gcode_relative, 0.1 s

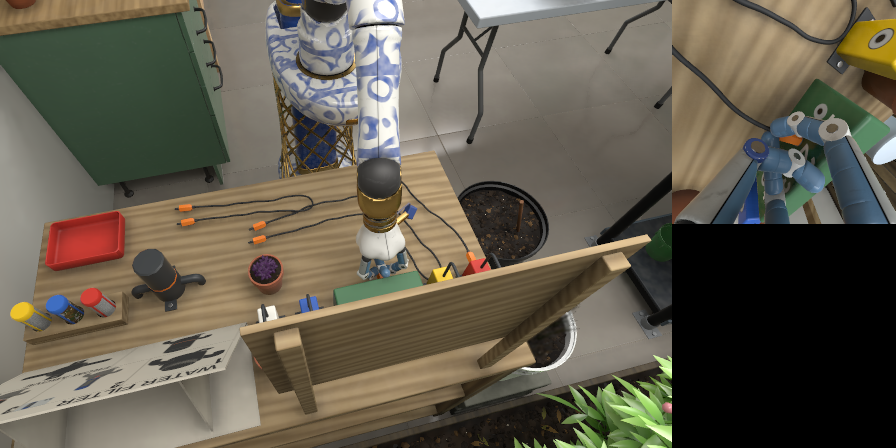R 639 -29 45, 28 2 -96, 96 2 28, 21, tips 0 27 99, 8 -11 134, -7 -12 134. Base. Camera 956 -207 818, -51 13 -85, 25 97 0

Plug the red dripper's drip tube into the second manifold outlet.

G91 G1 X0.0 Y0.0 Z0.0 A0.0 B0.0 C0.0 S6.3
M100 (thumb) 0.0 0.1 1.0
